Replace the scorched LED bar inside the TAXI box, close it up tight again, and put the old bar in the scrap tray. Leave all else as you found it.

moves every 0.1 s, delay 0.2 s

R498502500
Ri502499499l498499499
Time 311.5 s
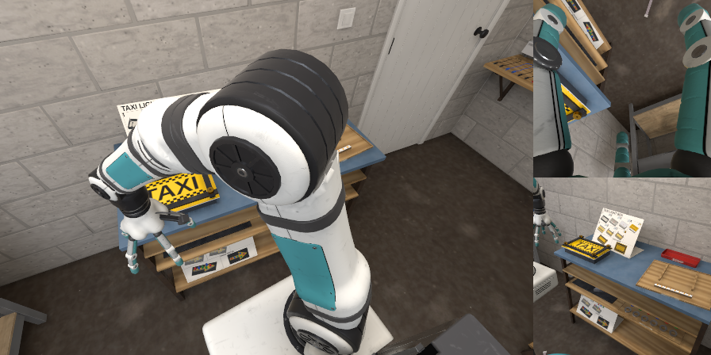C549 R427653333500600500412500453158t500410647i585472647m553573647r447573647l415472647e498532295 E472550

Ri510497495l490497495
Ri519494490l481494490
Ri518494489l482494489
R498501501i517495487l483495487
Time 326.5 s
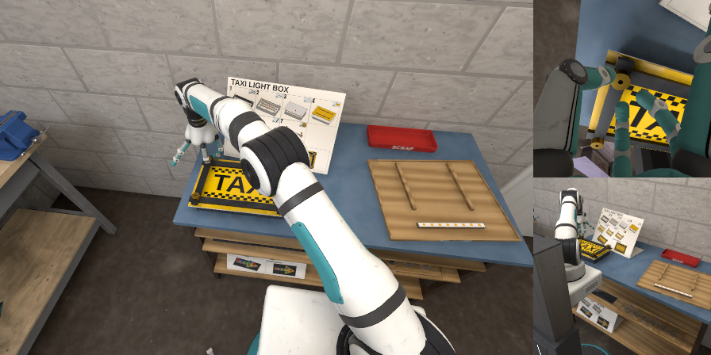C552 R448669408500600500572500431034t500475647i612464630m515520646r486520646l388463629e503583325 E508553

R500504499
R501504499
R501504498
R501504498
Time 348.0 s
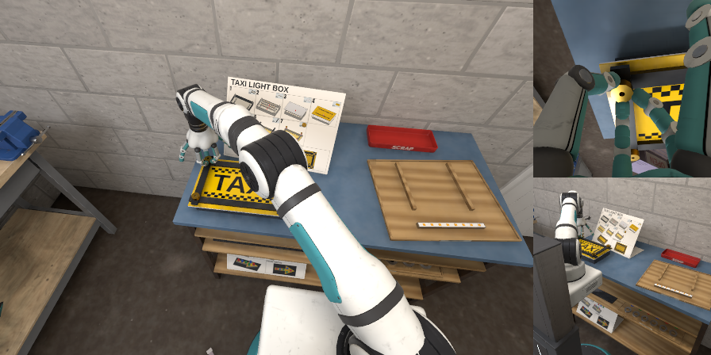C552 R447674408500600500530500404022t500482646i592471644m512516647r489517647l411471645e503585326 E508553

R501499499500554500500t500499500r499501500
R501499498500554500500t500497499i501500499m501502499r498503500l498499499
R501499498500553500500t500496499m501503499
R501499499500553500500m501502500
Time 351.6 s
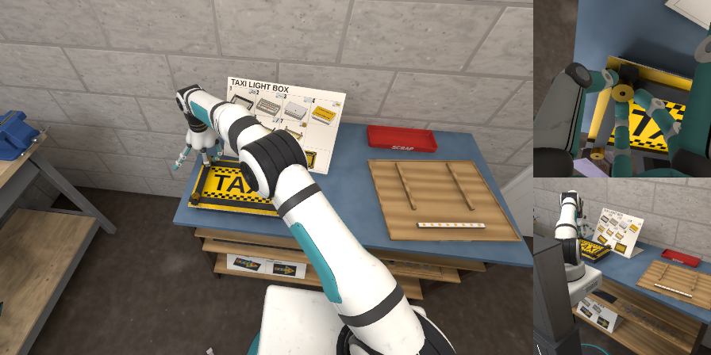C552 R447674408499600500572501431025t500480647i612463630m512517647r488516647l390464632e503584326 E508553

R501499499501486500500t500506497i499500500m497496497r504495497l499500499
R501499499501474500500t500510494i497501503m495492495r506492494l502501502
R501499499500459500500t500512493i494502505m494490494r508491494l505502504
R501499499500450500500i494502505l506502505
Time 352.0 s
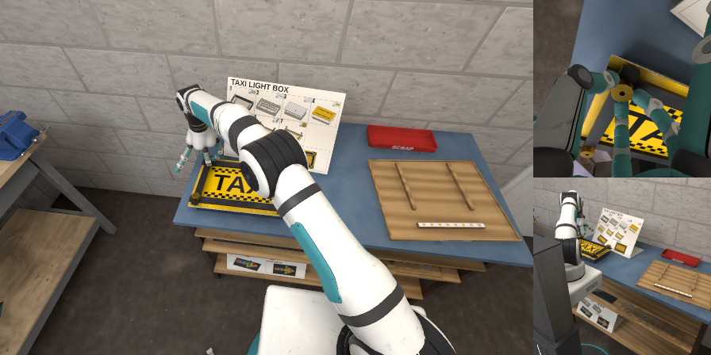C552 R447674408500600501586501448022t500482646i609464633m511516646r488515647l391465633e503584326 E508553

R501498499501448500500t500512494i494502504r508491494l506502505
R501498499501448500500i495502504l506502505
R501498499500448500500i496502503l504501503
R501498499500448500500i495502503
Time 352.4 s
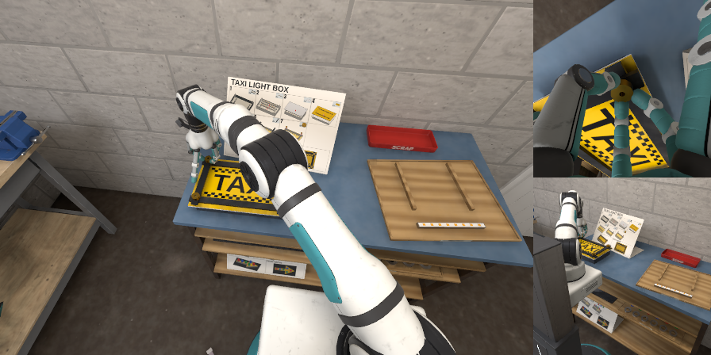C552 R447674408500600501598500521021t500483646i602467639m511516646r488515646l398467638e503584326 E508553

R501498499500448500500i498501501
R501498499501447500500i498500501m495491495
R501498499501447500500i496501502
R501498499500448500500
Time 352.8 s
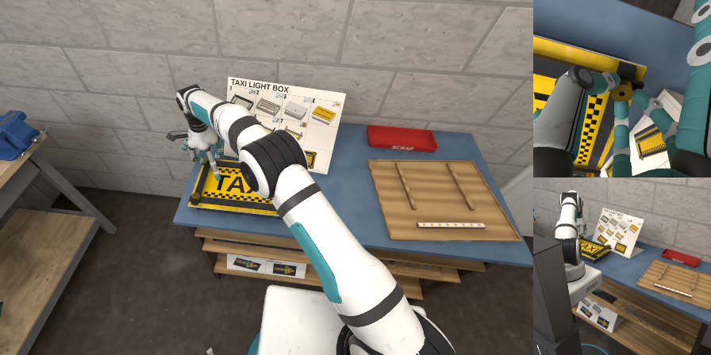C552 R447674408500600500555500583021t500482646i598468641m511515646r488515646l400467640e503585326 E508553

R501498499500448500500
R501498499501448500500i496501502
R501498499501448500500
R501498499501447500500
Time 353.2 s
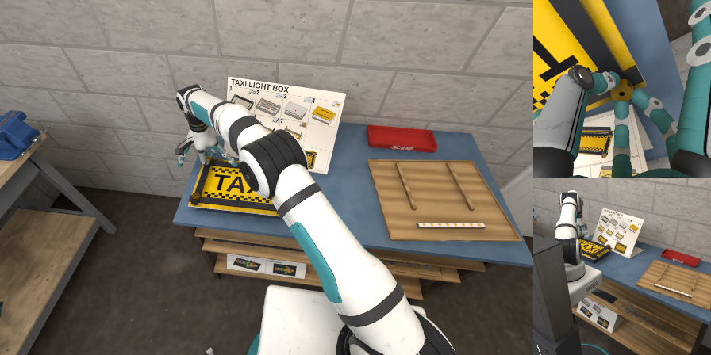C552 R447674408499600500481500598021t500482646i593470643m511515646r489515646l400467640e503584326 E508553

R501498500500447500500i498501501
R501498499500448500500
R500498499501448500500
R500498499501448500500
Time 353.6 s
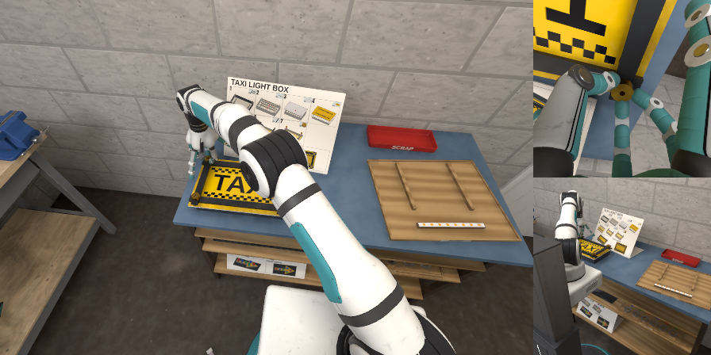C552 R447674408499600500418500557021t500482646i591471645m511515646r489515646l400467640e503585326 E508553

R501498499501448500500
R501498499500447500500
R501498499500447500500
R501498499501448500500
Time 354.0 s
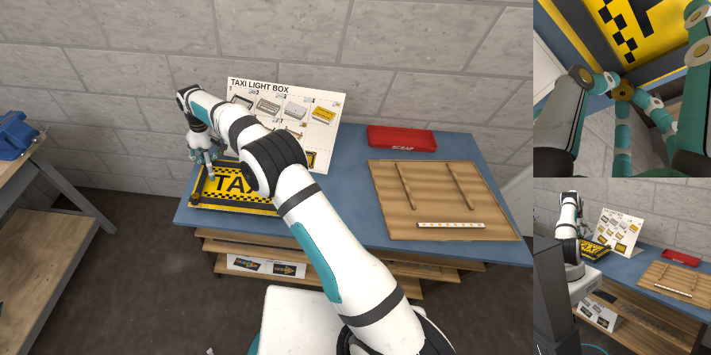C552 R447674408500600500401500483021t500482646i590471645m512515646r490515646l400467640e503585326 E508553

R501498498501448500500
R501498498500448500500
R501498499500448500500
R501498499501447500500
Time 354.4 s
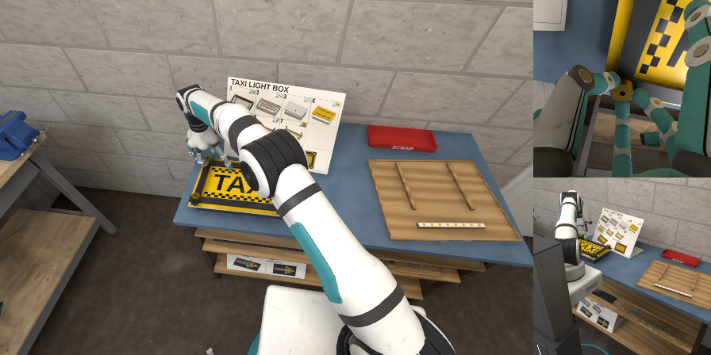C552 R447674408500600500441500419021t500482646i590471645m512515646r490515646l400467640e503584326 E508553

R501498499501447500500
R501498499500448500500
R501498499500454500500
R501498499500473500500
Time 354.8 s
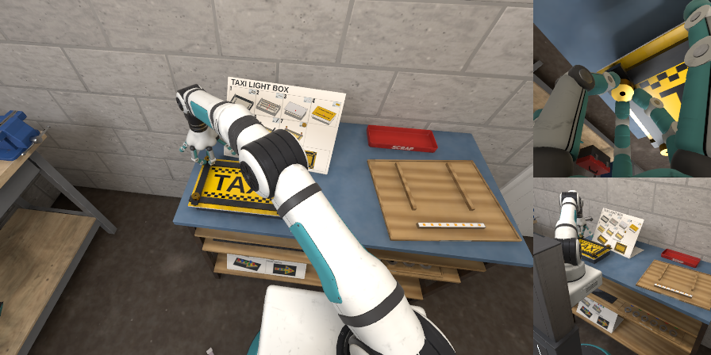C552 R447673408500600500515500401021t500483646i590471645m512515646r490515646l400467640e503585326 E508553

hold
hold
R501499498501502500500t500511494i499500500m494492495r506491495
R502499498501507500500t500505498m497496498r503496498
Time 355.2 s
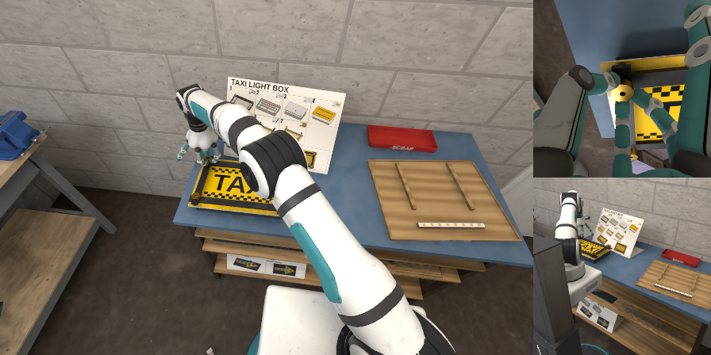C552 R447673408500600500538500408021t500483646i590471645m511516646r489515646l400467640e503585326 E508553

R502499499500525500500t500499500i501500500m501500500r500501500
R501499499499544501500i501500500m500501500
R501499499500552501500m500501500r499500500
R501498498500553500500t500499500m500501500r499500500
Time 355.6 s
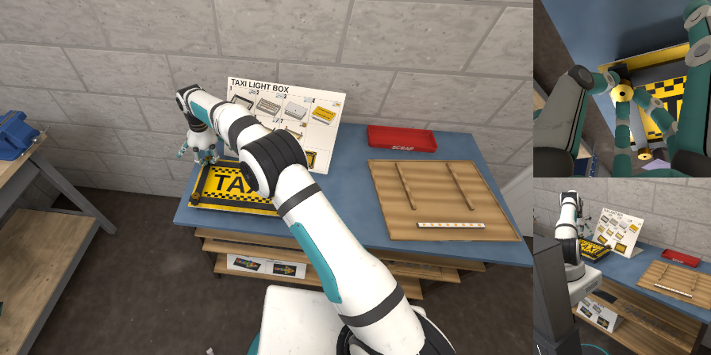C552 R447674408499600500504500400024t500481647i591471645m513516646r489517647l400467640e503585326 E508553

R501498498500554500500t500498500m501502500r498501500
R501499499500554500500t500497499m502503499r498502499
R501499499500554500500m501502499
R501499498500554500500t500498500i510497494m500501500r499501500l494498496
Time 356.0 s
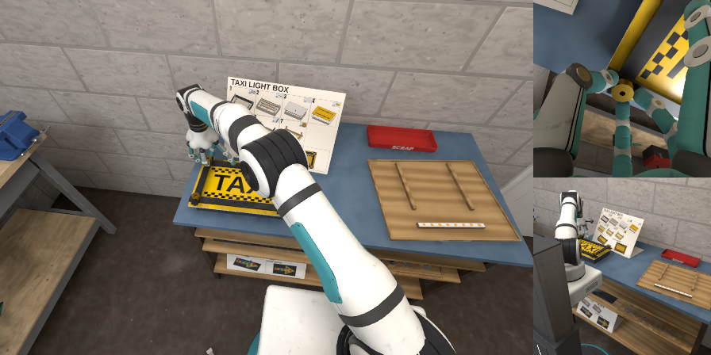C552 R447673408500600501431500427028t500479646i591471645m513518646r487518647l400467640e503584326 E508553

R501499498500553501500t500498501i515495490m500500501
R501498499500553501500i516495489m500500501
R501498499499554500500i512496491l496499497
R501499498499554500500i508497494l496499497
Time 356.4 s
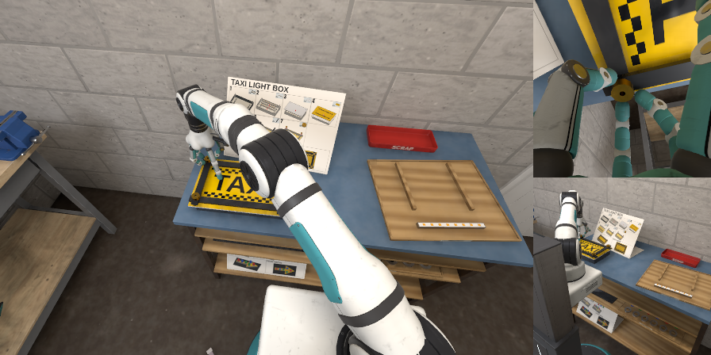C552 R447673408499600501400500498031t500477647i603467637m514519646r486519646l396466637e503584326 E508553

R501499498500553500500i505498496l496499497
R501498499500553500500i503499497l496499496
R501498499500554501500l496499496
R501499499500554501500
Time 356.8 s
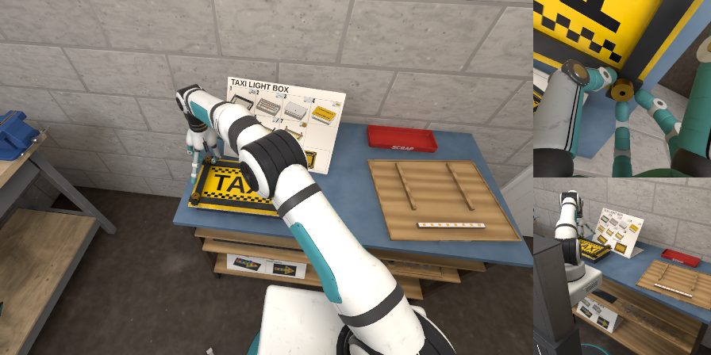C552 R447673408500600500428500570031t500477647i612464630m514519647r486519647l393465634e503585326 E508553

R501499498500554500500i504499497l496498496
R501499498500553500500i504499496
R501499499500553500500i503499497
R502498499500550501500
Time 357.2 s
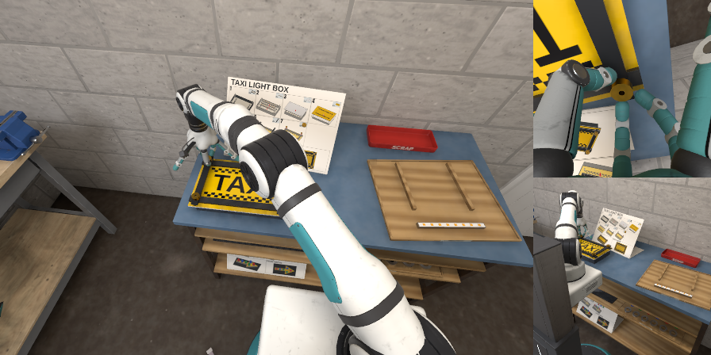C552 R447674408500600500500500600031t500477647i612464630m514519647r486519647l393465634e503585326 E508553

R502499499500532501500
R501498498500512500500
hold
hold
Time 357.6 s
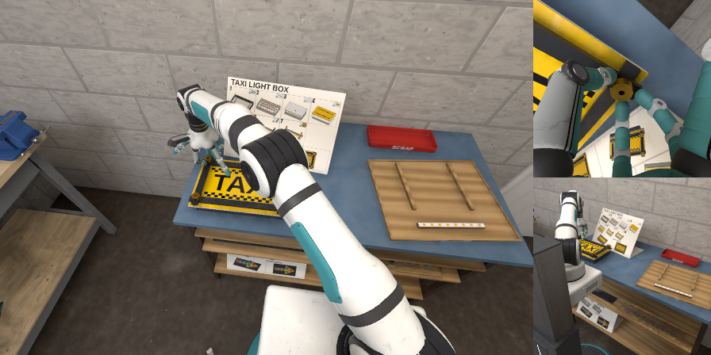C552 R447674408500600500547500588031t500477647i613463628m514519647r486519647l393465634e503584326 E508553

Rt500502500m499499500r501499500l494498495
R501499499500498500500t500505500m497496500r503496500
R501498499500497500500t500505500
R501499499500496500500t500505500m497496500r503496500
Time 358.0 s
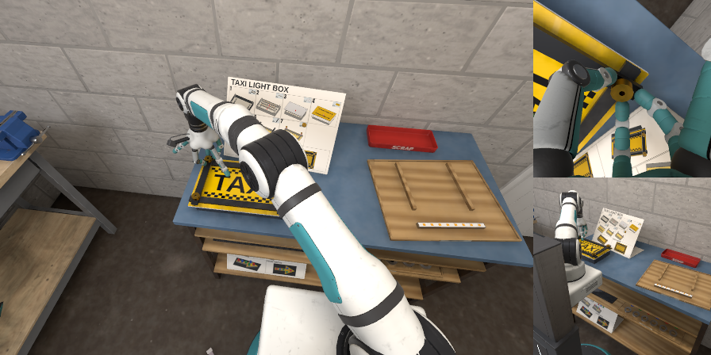C552 R447674408500600500546500589028t500479647i613463629m513518647r487518647l390464632e503585326 E508553

R501498499501491500500t500503499i499500501m499498499r501498499
R501499499501482500500t500507496i496501504m497496497r503495497l501500501
R501499498500468500500t500511493i494502505m495493495r505493495l504502504
R502499499500455500500t500512493i494502505m495493495r506492495l507503506
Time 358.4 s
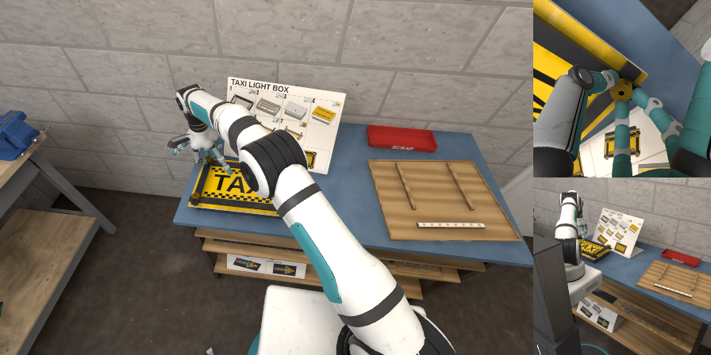C552 R447673408500600501532499595022t500481647i613464630m511515646r489515647l389464631e503584326 E508553

R502498499500449500500i494502505m496492496r506492495l508503506
R502498499500449500500i494502505m496492496l506502505
R501498499500449500500i494502505l506502504
R501498499501448500500i494502504m495492495l506502504
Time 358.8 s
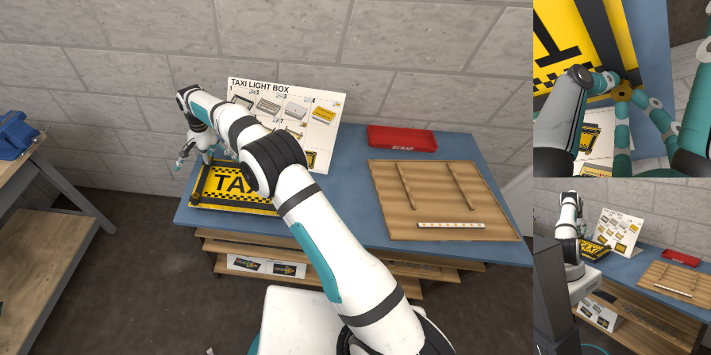C552 R447674408500600500463500593021t500482646i605466636m510515646r489515646l397467638e503585326 E508553

R501498499501448500500i495502503l504501502
R501498499500448500500i496501502l504501502
R501498499500448500500i495501503l504501502
R502498499501448500500i494502503l505502503
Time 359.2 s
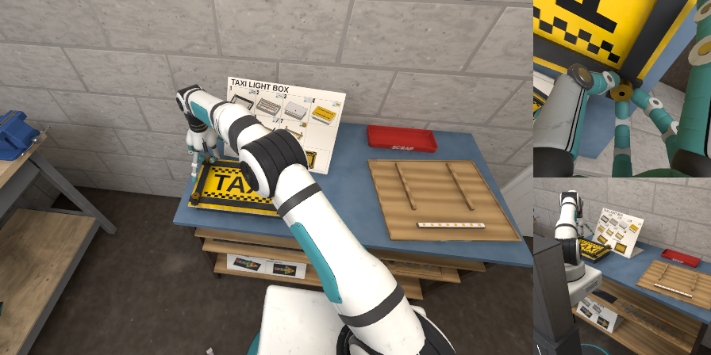C552 R447674408500600500409500541020t500482646i598468641m510515646r489515646l403469641e503585326 E508553

R502498499501448500500
R501498499501448500500i496501502r506492495l504501502
R501498499500449500500i496501502
R501498499500449499500
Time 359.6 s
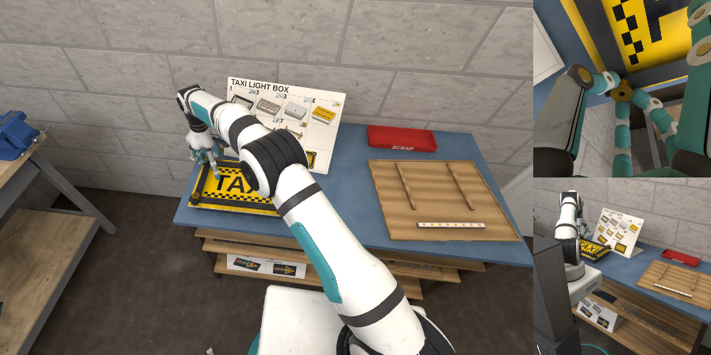C552 R447674408499600500406499466020t500482646i592470644m511515646r490515646l408470644e503584326 E508553

R501498499501448499500
R501498499501448500500r505491495l502501500
R501498499500448500500
R501499499500448500500
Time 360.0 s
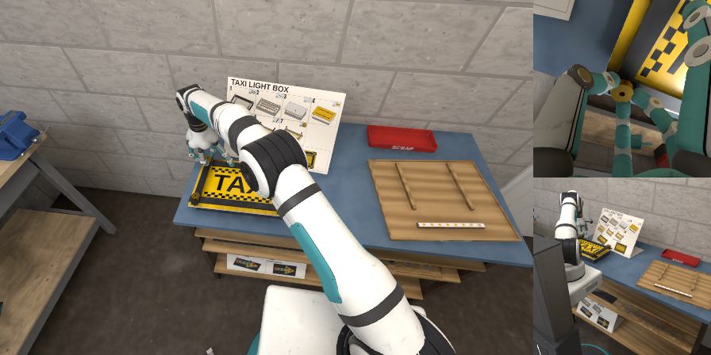C552 R447673408500600500456500410021t500482646i589471645m511515646r490515646l410471645e503584326 E508553

R501499499500448500500
R501498499501452500500
R501497499501470500500
R501495499500489500500
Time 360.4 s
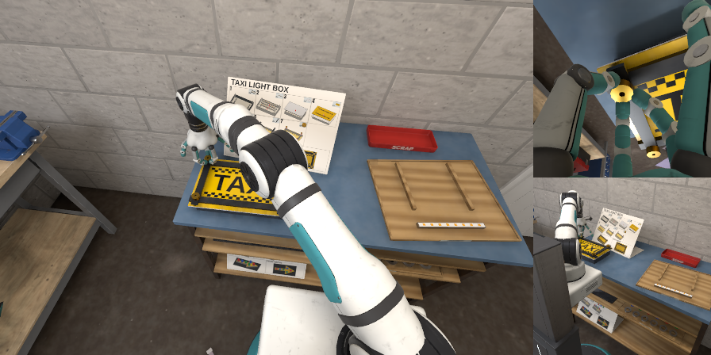C552 R447673408500600500529500404021t500482646i589471645m511515646r490515646l412471645e503585326 E508553

R501493499
R501493498
hold
R501497498
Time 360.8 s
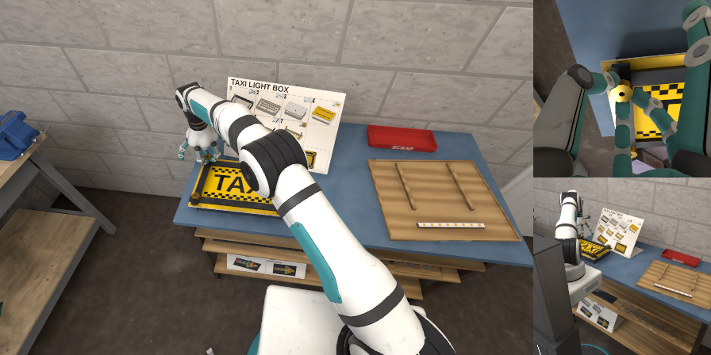C552 R447671408500600500538500407020t500482646i589471645m511515646r490515646l411471645e503584326 E508553

hold
hold
R505493497500504500500
R511489496500511500500
R525489493501524501500
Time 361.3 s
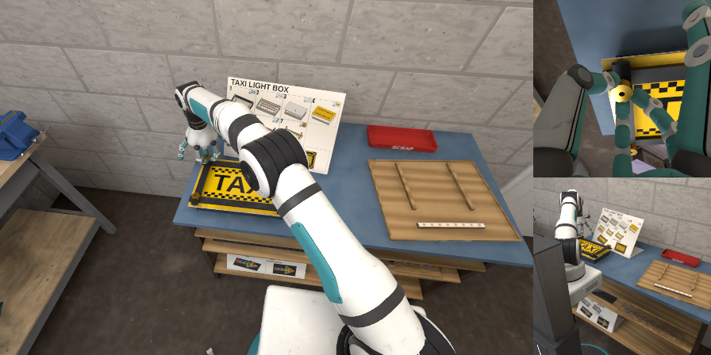C552 R448670408500600500536500407020t500482646i589471645m511515646r490515646l411471645e504583325 E508553

R539495489500536501500
R547497487500544500500
R548499487500547500500
R548499486500547500500
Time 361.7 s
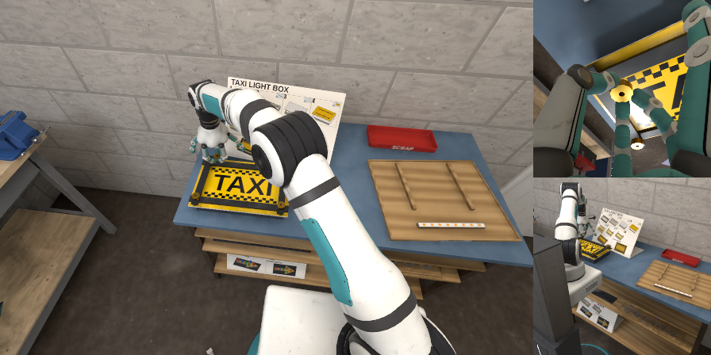C552 R462668404499600501488501401020t500482646i589471645m511515646r490515646l411471645e511568322 E508553

R550499486499547500500
R550498486499547500500
R549498486499547500500
R549499486499547500500
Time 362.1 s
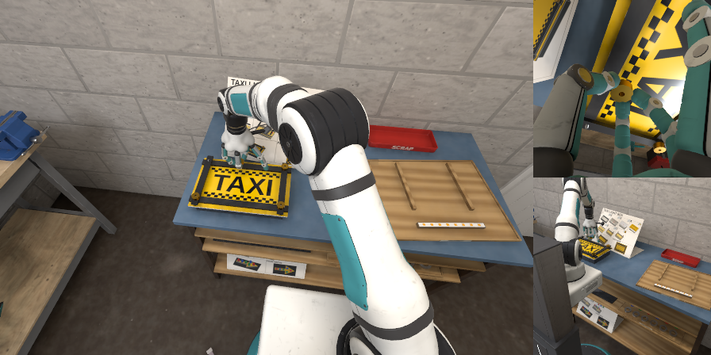C552 R483668399499600501427500432020t500482646i589471645m511515646r490515646l411471645e521556317 E508553

R549499487499548499500
R549499487500548499500m495493496r505491494
R549499486500547500500
R550499486500547500500
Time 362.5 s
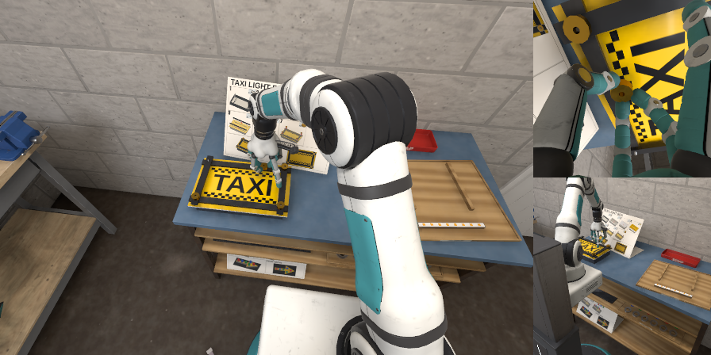C552 R503668393499600501400500496020t500482646i589471645m511515646r490515646l411471645e530548313 E508553

R550499487499547500500
R549499487499547500500
R549499486499547500500
R549499486500547499500
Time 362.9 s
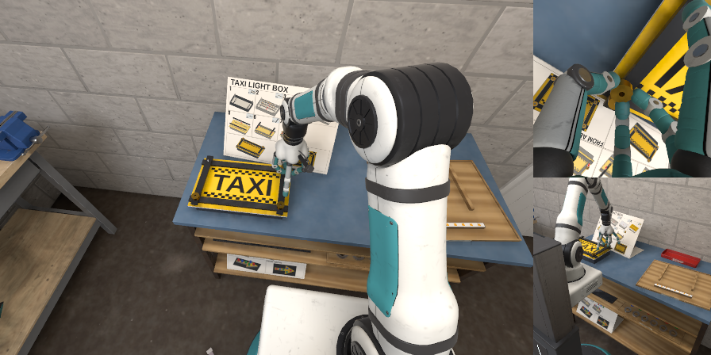C552 R524669388499600500421499561020t500482646i589471645m510515646r489515645l411471645e539543308 E508553

R549499486500547499500
R549499486500547500500
R549499487500548500500
R549499487499548500500
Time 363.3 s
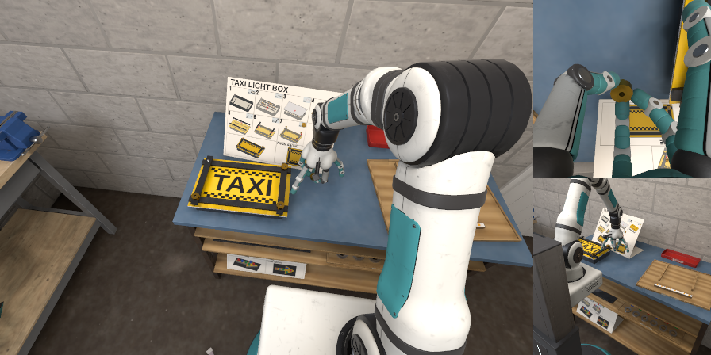C552 R545669382499600501479499598020t500482646i589471645m510515646r489515645l411471645e548539304 E508553

R549500487499547500500
R547505487500547500500
R543512488500547500500
R539520489500547500500
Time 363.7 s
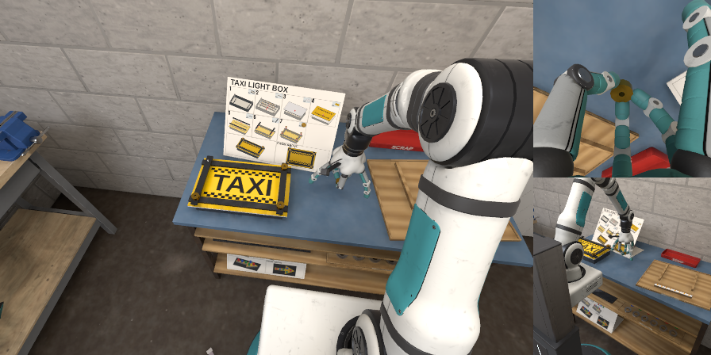C552 R565670377499600501548500588020t500482646i589471645m510515646r489515645l411471645e555538302 E508553

R536527489499547499500
R533532490499546499500
R529534492500543500500
R522529494501535500500
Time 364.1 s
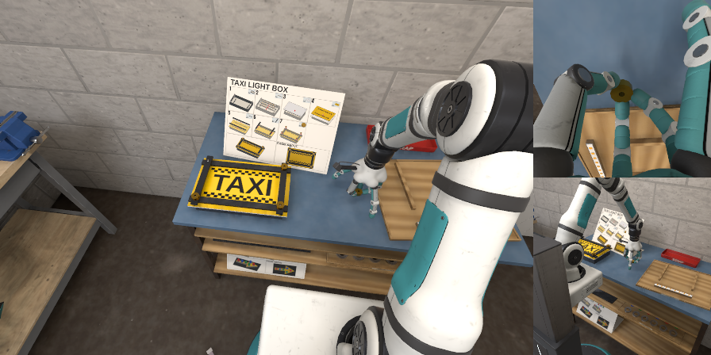C552 R580681373499600500593501536020t500482646i589471645m510515646r489515645l411471645e563542307 E508553

R516522495501524499500
R508515497500512499500
R503511498500504500500
R500505499
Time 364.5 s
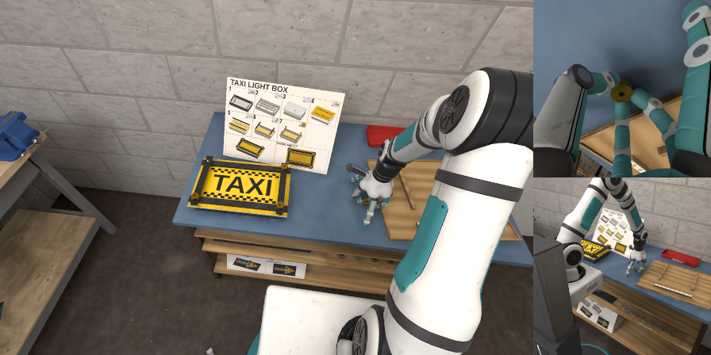C552 R587692371500600500600500499020t500482646i589471645m510515646r489515645l411471645e568548312 E508553

hold
hold
R501499499500500500500
hold
hold
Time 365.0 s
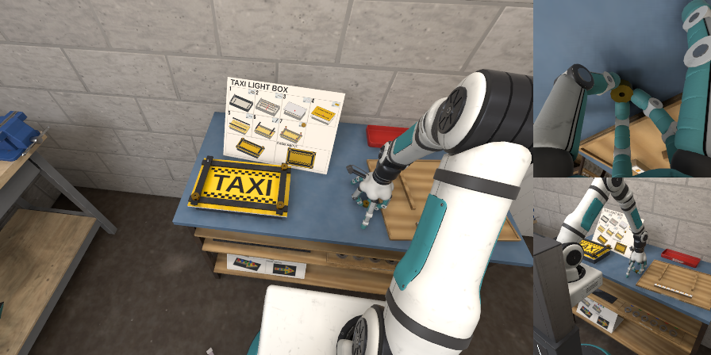C552 R587692371499600501600501498020t500482646i589471645m510515646r489515645l411471645e568548313 E508553

hold
Rt500510495m496493496r506493496
R500500499t500504498m498497498r503497498
R499501499t500499500m500501500r499500500
Rr499500500
